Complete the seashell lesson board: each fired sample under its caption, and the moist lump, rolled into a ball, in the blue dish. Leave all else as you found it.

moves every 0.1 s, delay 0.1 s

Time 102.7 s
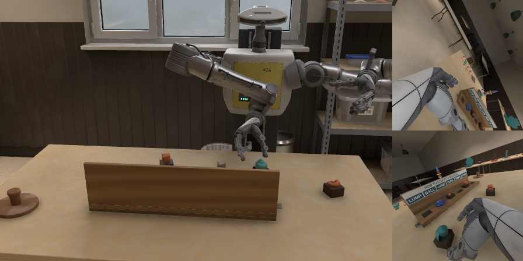C520 R552630544526565428406500466045t512509634i516593635m507547580r489543571e491557595 L624579553406506468468459586104t509510633i525388635m506387635r489387631e723600643

R503507488t500501500i500498500
R508514476500501500500t501505500i500494500
R508516475t501508500i500491500
R507512481t502510500i500490500
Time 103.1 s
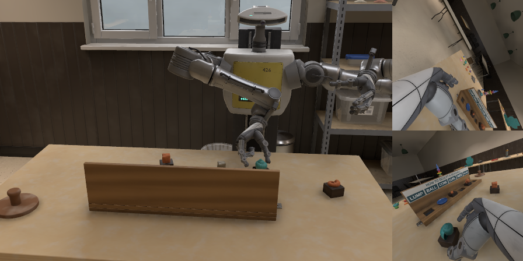C520 R553633538525565428406500467043t512510634i516591635m507547580r489543571e493560594 L625579553406506468468459586104t509510633i525388635m506387635r489387631e723600643

R504506489t502510500i500489500
R501502495t501508500i500489500
Rt501507501i500495500
Rt499497500
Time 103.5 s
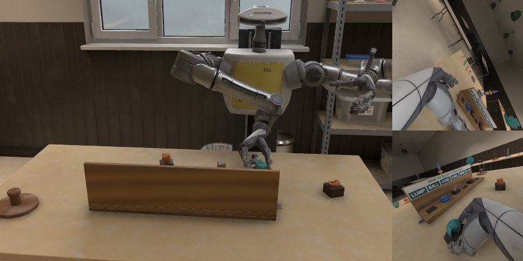C520 R555636532525565428406500467026t514521634i516578636m507547580r489543571e496564593 L625579553406506468468459586104t509510633i525388635m506387635r489387631e723600643

Rt500503499i501493498m500500499r500500499
Rt500510498i502486497m500500496r500500497
Rt501514498i502486497
Rt501516497i501485497m500500497r500500497
R499497501t501517497m500500497r500500497
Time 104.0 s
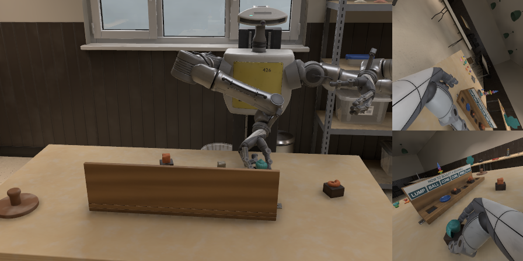C520 R555637532525565428406500467025t514520634i517575635m507547577r489543569e496564593 L625579553406506468468459586104t509510633i525388635m506387635r489387631e723600643

R496487502t501516497i501485497m500500497r500500497
R490475505t501516497m500500497r500500497
R477469510t501516497m500500497r500501497
R465468514t501516497m500500497r500501497
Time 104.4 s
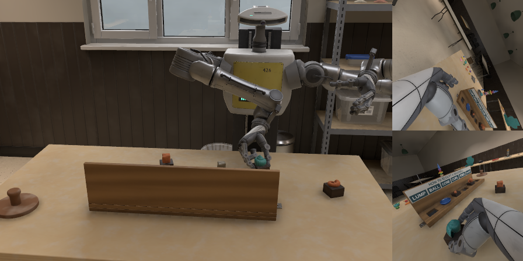C520 R554631533525565428406500467024t514521634i516576635m507547573r489544565e493560594 L625579553405506468468459586104t509510633i525388635m506387635r489387631e723600643

R457471517t501516497m500500497r500501497e460475521
R453475518t501516497m500501497r500501498e457477525
R452478519t501516497e456481528
R452479519t501516497r500502499e454483532
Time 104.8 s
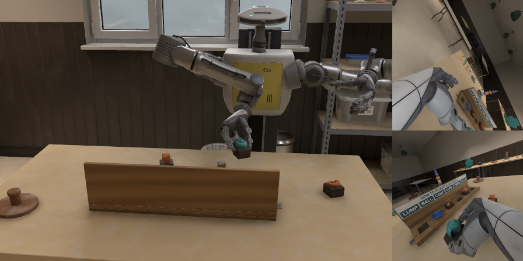C520 R537619540525564428406500467024t514521634i516576635m507547569r489545561e476549603 L624579553405506468468459586104t509510633i525388635m506387635r489387631e723600643

R451479519t501516497m500501499e456485536
R452478518t501516497
R453478518t501516497
R456481517t501516497
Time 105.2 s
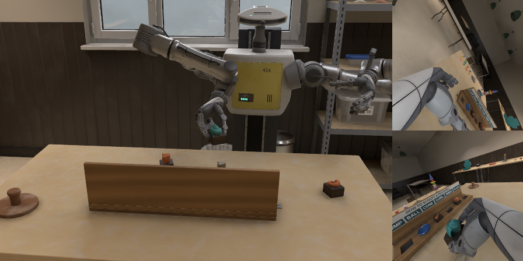C520 R516610548525564428406500467025t514521634i516576635m507549568r489547560e457542620 L625579553405506468468459586104t509510633i525388635m506387635r489387631e723600643

R465485514t501516497
R476489510t500516497
R487494505t500516497
R496497502t500516497
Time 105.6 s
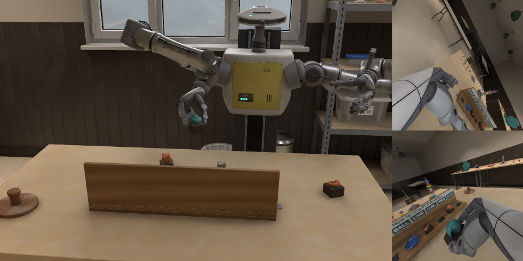C520 R501604554525565428406500467025t514521634i516576635m507549568r489547560e444541636 L624579553405506468468459586104t509510633i525388635m506387635r489387631e723600643

Rt500516497
Rt500516497
Rt500516497
Rt500516497 B500495502
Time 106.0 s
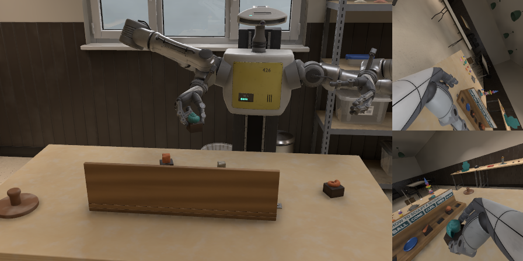C520 R500603554525565428406500467025t514521634i516576635m507549568r489547560e443540637 L625579553406506468468459586104t509510633i525388635m506387635r489387631e723600643

Rt500516497 B500487505
Rt500516497 B499477508
Rt500516497 B499468510
Rt500516497 B499460513
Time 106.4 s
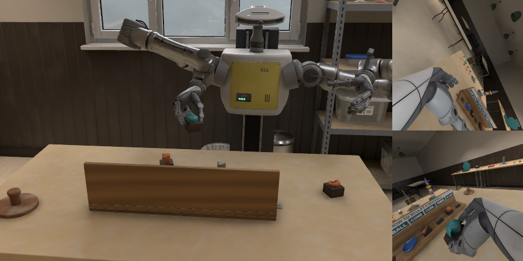C520 R499603554526565428406500466025t514521634i516576635m507549568r489547560e439541636 L623579554406506467467459585104t509510633i525388635m506387635r489387631e719600646

Rt500516497 B499453516
Rt500516497 B498446519
Rt500516497 B499440521
Rt500516497 B499436522
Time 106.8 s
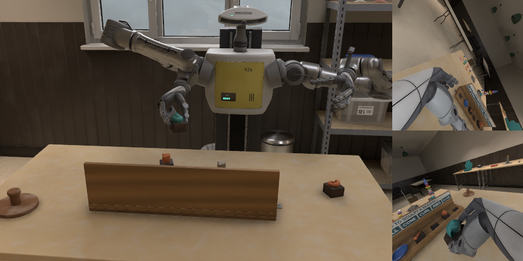C520 R485603554529565430408500462025t514521634i516576635m507549568r489547560e422541634 L609579561408506462463459584104t509510633i525388635m506387635r489387631e702600656

R498500501t500516497 B499433523
Rt500516497 B498431523
Rt500516497 B499430523
Rt500516497 B499431523
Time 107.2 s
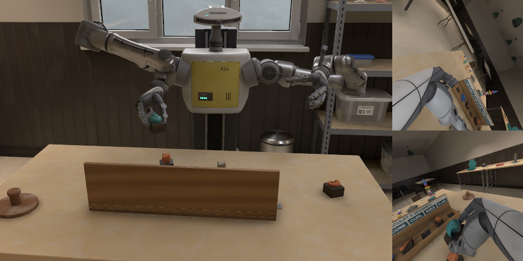C520 R469603554534565431410500456025t514521634i516576635m507549568r489547560e399541628 L592579567410506457458459581104t509510633i525388635m506387635r489387631e676600670

Rt500516497 B499434523
Rt500516497 B498437522
Rt500516497 B499442520
Rt500516497 B499448518
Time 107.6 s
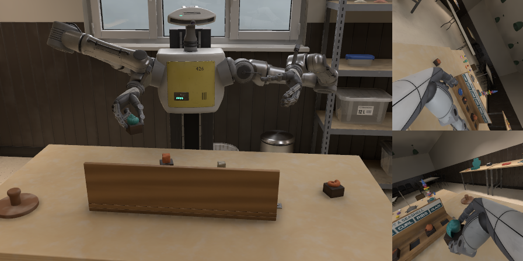C520 R448603551539565434414500449025t514521634i516576635m507549568r489547560e376541621 L569579575414506450452459578104t509510633i525388635m506387635r489387631e649600682

Rt500516497 B499455516
Rt500516497 B499462513
Rt499516497 B499471510
Rt499516497 B499480507
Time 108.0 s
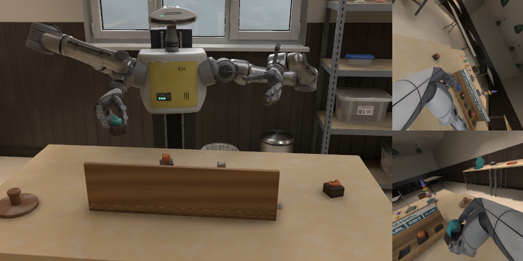C520 R436603549542565436416500445025t514521634i516576635m507549568r489547560e360541615 L557579578416507446448459575104t509510633i525388635m506387635r489387631e630600689

Rt499516497 B499489503
Rt499516497
Rt499516497
Rt499516497
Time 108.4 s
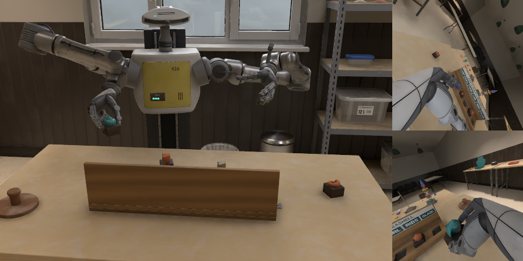C520 R431603549543565437417500444025t514521634i516576635m507549568r489547560e355541614 L551579579417507445447459575104t509510633i525388635m506387635r489387631e624600691

Rt499516497
Rt499516497i503484496
Rt499516497
Rt499516497
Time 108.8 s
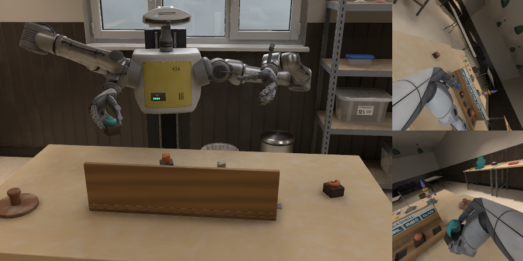C520 R432603549543565437417500444025t514521634i516576635m507549568r489547560e355541614 L552579579417506445447459575104t509510633i525388635m506387635r489387631e625600691

Rt499516497
Rt499516497
Rt499516497i501485496
Rt499516497
Rt499516497 L497500500
